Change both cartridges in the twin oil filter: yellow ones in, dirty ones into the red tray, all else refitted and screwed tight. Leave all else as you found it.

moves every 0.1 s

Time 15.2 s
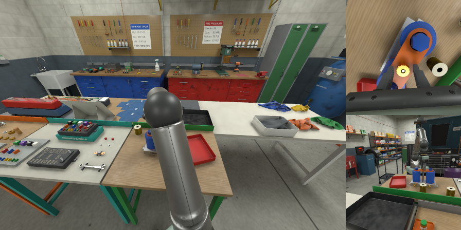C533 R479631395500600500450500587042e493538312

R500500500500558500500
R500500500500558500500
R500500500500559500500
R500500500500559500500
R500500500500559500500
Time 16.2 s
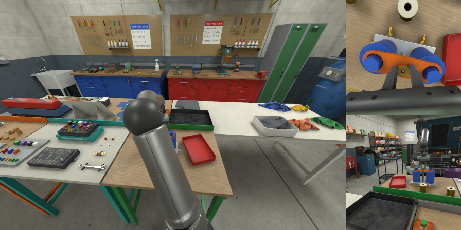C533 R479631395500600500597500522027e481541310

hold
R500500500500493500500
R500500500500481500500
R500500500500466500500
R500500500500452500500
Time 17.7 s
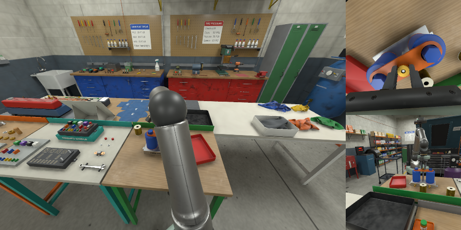C533 R479630395500600500409500541025e497538314

R500500501500441500500
R500500501500441500500
R500500501500441500500
R500500501500441500500
R500500501500441500500
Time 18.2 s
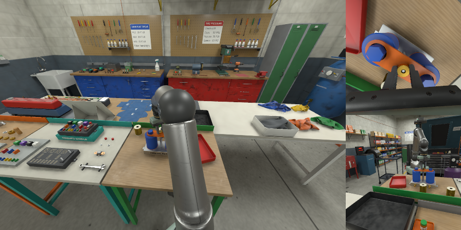C533 R479630395500600500417500444025e502537315

R500500501500441500500
R500500501500442500500
R500500501500442500500
R500500501500441500500
R499500501500440500500
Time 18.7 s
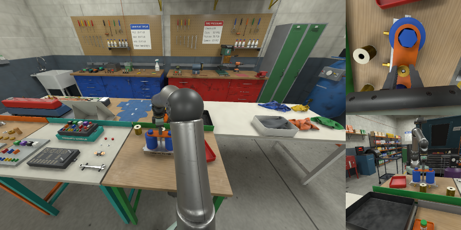C533 R479630395500600500525500403025e508537317

R500500500500441500500
R500500500500442500500
R500500500500441500500
R500500500500441500500
R500500500500448500500
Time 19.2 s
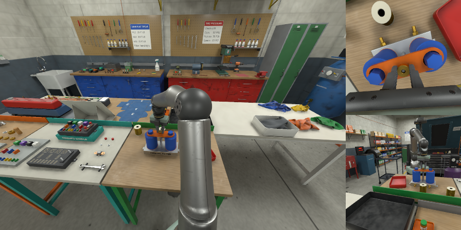C533 R479630395500600500598500480025e514538319

R500500500500460500500
R500500500500474500500
hold
R500500500500498500500
hold
hold
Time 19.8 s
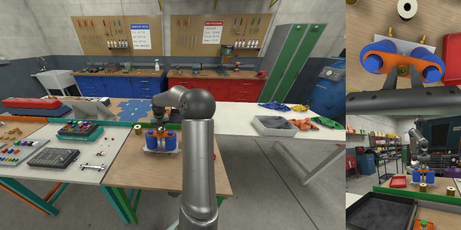C533 R479630395500600500598500521025e516539320

R500500500500500500517
hold
hold
hold
R500500500500507500500
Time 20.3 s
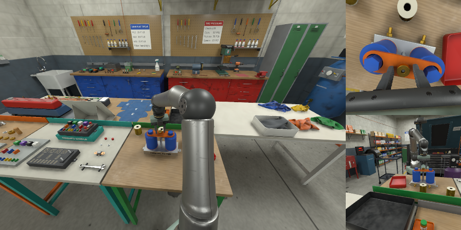C533 R479630395500600500598500520042e516539320

R500500500500519500500
R500500500500533500500
R500500500500547500500
R500500500500556500500
R500500500500559500500
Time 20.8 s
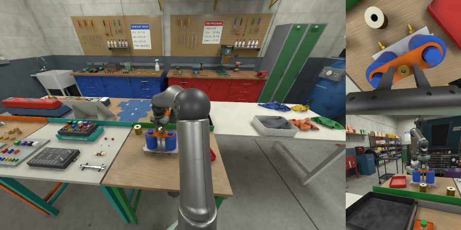C533 R479630395500600500588500453042e512538318

R500500500500559500500
R500500500500559500500
R500500500500559500500
R500500500500558500500
R500500500500559500500
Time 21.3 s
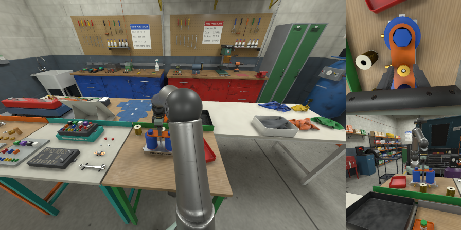C533 R479630395500600500485500401042e506537316

R500500500500559500500
R500500500500559500500
R500500500500559500500
R500500500500559500500
R500500500500559500500
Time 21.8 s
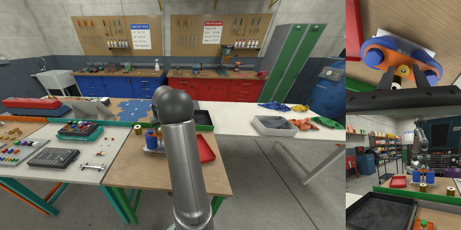C533 R479630395500600500404500471042e501537314

R500500500500559500500
R500500500500558500500
R500501500500559501500
R500501500500559500500
R500500500500559500500
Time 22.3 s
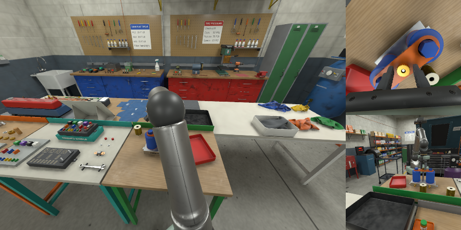C533 R479630395500600500425500566042e495538313

R500499500500558500500
R500500500500559500500
R500500500500559500500
R500500500500559500500
R500500500500559500500
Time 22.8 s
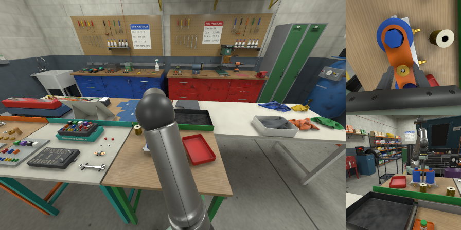C533 R479630395500600500537500593042e489539312

R499500500500559500500
R500500500500559500500
R501501500500552500500
R500501500500540500500
R500500500500525500460
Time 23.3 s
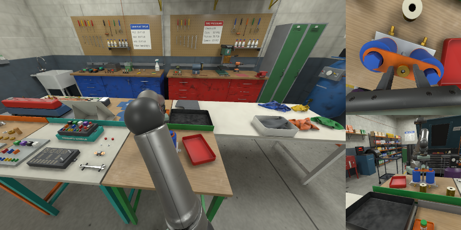C533 R479630395500600500595500531042e482541310

R500500500500511500460
R500500500500502499460
hold
R500500500500493500500
R500500500500481500500
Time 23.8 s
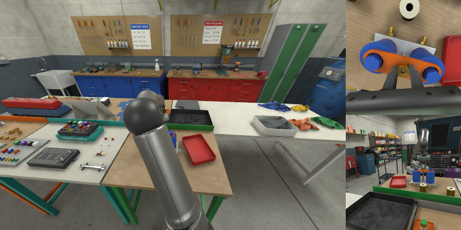C533 R479630395500600500597500525025e481541310

R500500500500466500500
R500500500500452500500
R500500500500444500500
R501500500500442500500
R501500500500442500500
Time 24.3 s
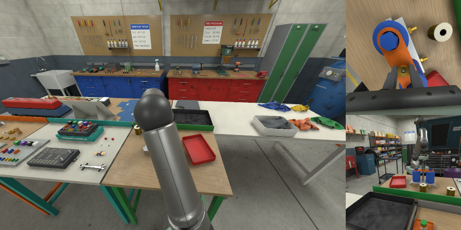C533 R479630395500600500531500595025e488539311

R501500500500441500500
R501500500500441500500
R501500501500441500500
R501500501500441500500
R501500501500441500500
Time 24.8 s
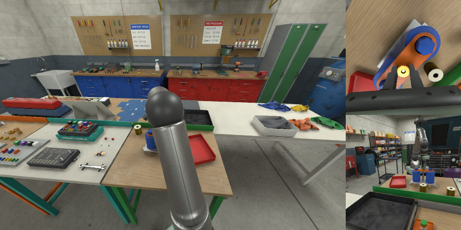C533 R479630395500600500436500576025e494538313

R501500501500441500500
R501500501500442500500
R500500501500441500500
R500500501500441500500
R500500502500441500500
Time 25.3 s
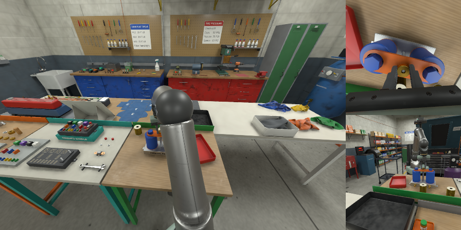C533 R479630395500600500406500465025e500537314

R500500501500441500500
R500499501500442500500
R500499501500441500500
R499499501500441500500
R499499501500441500500
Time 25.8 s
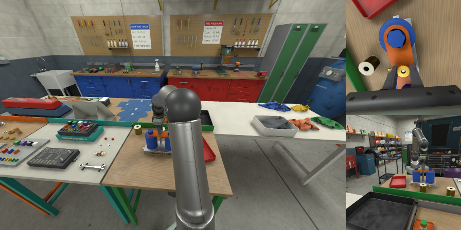C533 R479630395500600500480500402025e506537316

R499499501500441500500
R499499501500441500500
R499499500500441500500
R499499500500441500500
R499499500500441500500
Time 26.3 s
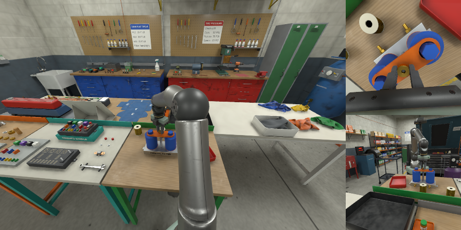C533 R479630395500600500586500449025e511538318

R500499500500441500500
R500499500500447500500
R500499500500459500500
R500499500500475500500
R500499500500489500500
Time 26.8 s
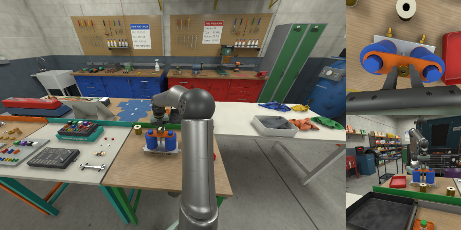C533 R479630395500600500598500519025e516539319

hold
hold
R500499500500500500517
hold
hold
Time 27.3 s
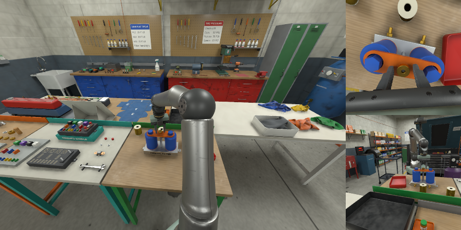C533 R479630395500600500598500522042e516539320

hold
R500501500500502500500
R500501499500513500500
R500500499500526500500
R500500500500541500500
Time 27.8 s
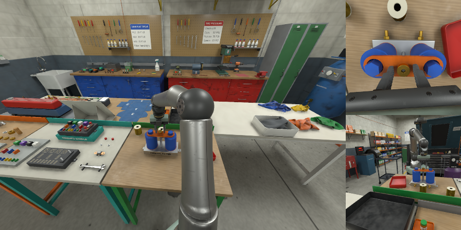C533 R479630395500600500600500494042e515538319

R500500500500553500500
R500500500500558500500
R500500500500559500500
R500500500500559500500
R500500500500559500500
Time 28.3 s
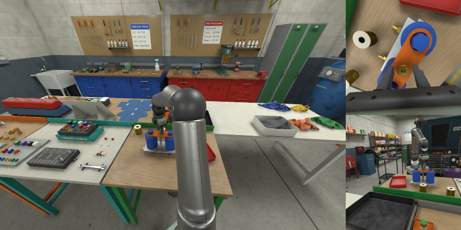C533 R479630395500600500539500408042e509537317

R500500500500559500500
R500500501500559500500
R500500500500559500500
R500500500500558500500
R500500500500558500500
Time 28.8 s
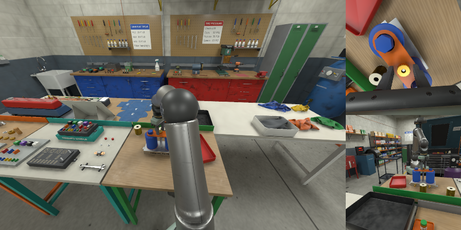C533 R479630395500600500435500424042e503537315

R500500500500559500500
R500500500500559500500
R500500500500559500500
R500500500500559500500
R500500500500559500500
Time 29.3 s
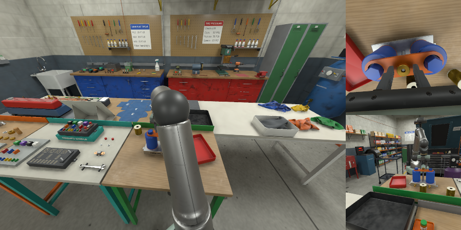C533 R479630395500600500404500526042e498537314

R500501500500559500500
R500501500500558501500
R500500500500558501500
R500499500500559500500
R500500500500559500500
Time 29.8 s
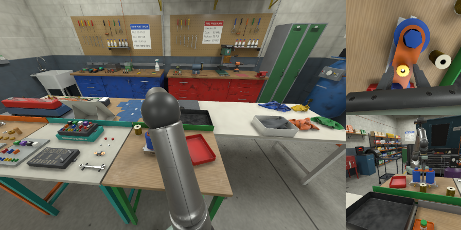C533 R479630395500600500481500598042e492538312

R500500500500559500500
R500500500500559500500
R500500500500559500500
R500500500500559500500
R500500500500557500500
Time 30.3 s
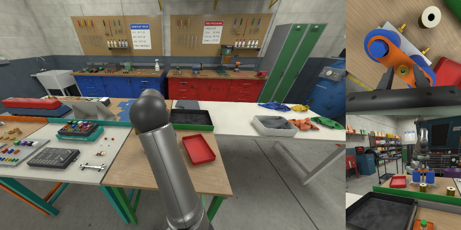C533 R479630395500600500580500560042e485540311

R500501500500546500500
R500500500500533500460
R500500500500518500460
R500500500500506500466
hold
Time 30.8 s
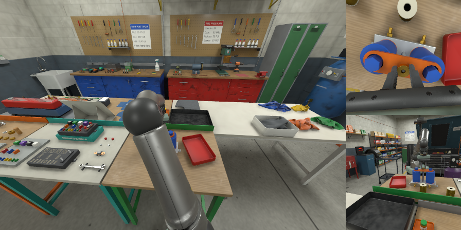C533 R479630395500600500598500521025e481541310

R500500500500497500500
R500500500500487500500
R500500500500475500500
R500500500500460500500
R500500500500447500500
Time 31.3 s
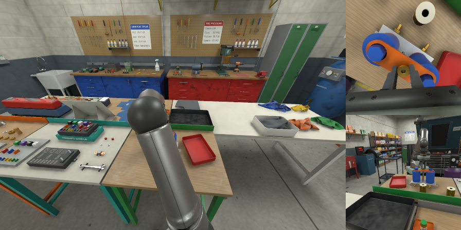C533 R479630395500600500577500564025e484540310

R501500500500442500500
R501500500500441500500
R501500500500441500500
R501500500500442499500
R501500500500442500500
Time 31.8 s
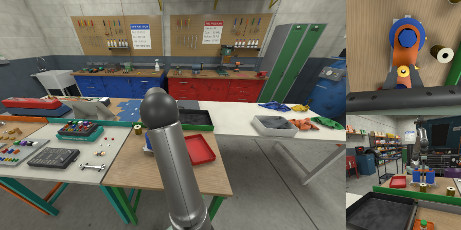C533 R479630395500600500476500597025e491538312

R501500501500441500500
R501500501500441500500
R501500501500441500500
R501500501500441500500
R501500501500442500500
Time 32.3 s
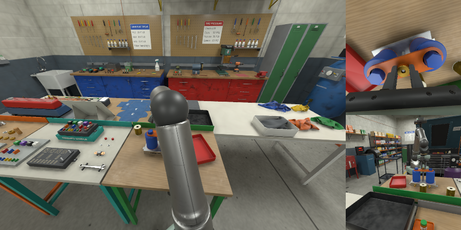C533 R479630395500600500402500521025e497537313

R500500502500442500500
R500500502500441500500
R500500502500441500500
R500500502500441500500
R500500501500441500500
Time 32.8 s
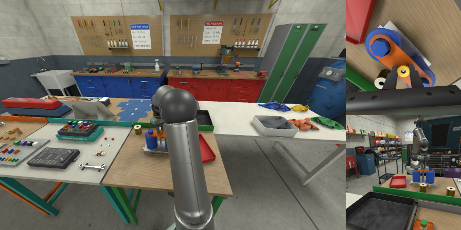C533 R479630395500600500430500429025e503537315

R499500501500442501500
R499500501500442501500
R499500501500441500500
R499500501500441500500
R499500500500441500500
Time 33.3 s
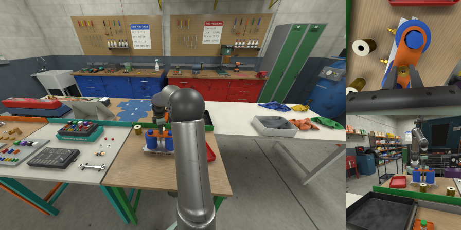C533 R479630395500600500543500410025e508537317

R499500500500441500500
R499500500500441500500
R499499500500441500500
R500499500500443500500
R500498500500453500500
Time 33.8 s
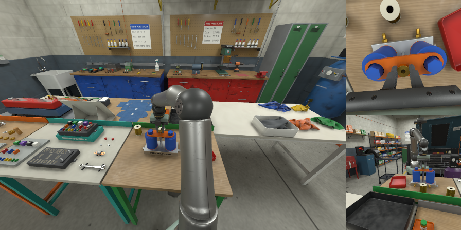C533 R479630395500600500600500496025e514538318

R500498500500462500500
R500498500500467500500e511502504
R500498499499470500500e525507511
R500499499499475500500e540515518
R500500500500478500500e548523523
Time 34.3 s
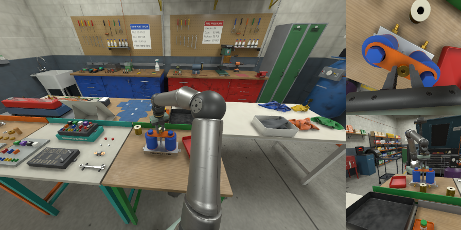C533 R479629395500600500586500551025e525542323

R500498500500485500500e538521519
R500498500500494501500
hold
R500500500500500500500
hold
R500495500
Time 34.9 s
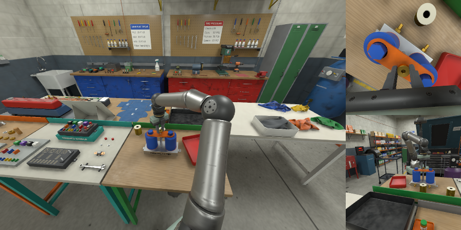C533 R479629395500600500581500559025e535547328

R500488500e501499498
R499483496500512500500e498494492
R498484490500531500500e491486484
R495487482500544499500e486481477
R494492477500551499500
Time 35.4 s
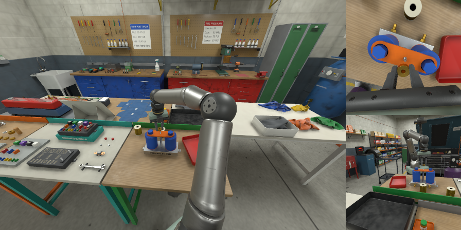C533 R478621391500600500597500522025e532542322

R495499475500555500500
R494505475500556500500
R495511477500556500500
R495515479500556500500
R496518481500555500500
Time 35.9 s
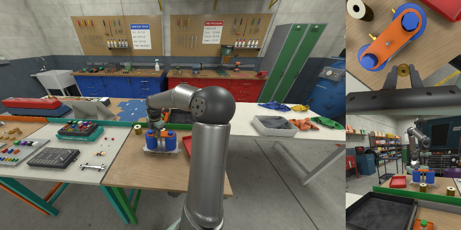C533 R475625378500600500567500426025e522533309

R496521484500556500500
R497523487500556500500
R498525489500556500500
R498525491500556500500
R498525492500556500500e493502506
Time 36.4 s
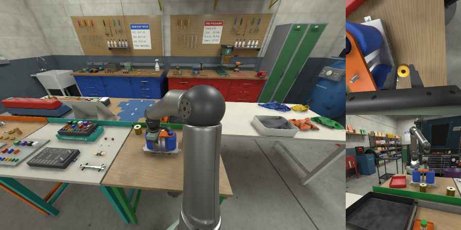C533 R473638371500600500468500405025e515532307

R498526494500555500500
R499527495500556500500
R499532495500546500500
R499539496500531500500
R500542497500516500500
